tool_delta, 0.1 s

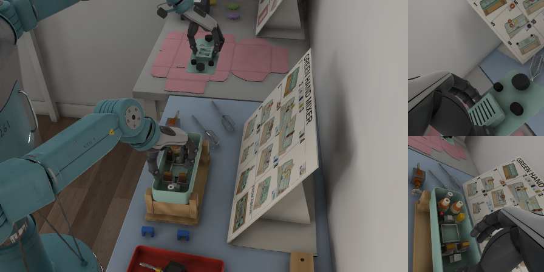R -79 638 638, -1 100 0, 81 1 58, 54, tips 15 12 124, 24 81 125, 6 81 125. L -4 621 1124, 1 100 -2, -99 2 15, 41, tips 15 -19 124, 24 -76 126, 6 -76 125. Base. Camera 768, -1 65 76, 100 1 0

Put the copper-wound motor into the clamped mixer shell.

R547530499499500519501t500499500i500501500m500501500 L500500500500500500485t504461486i498520496m500520493 B500500500
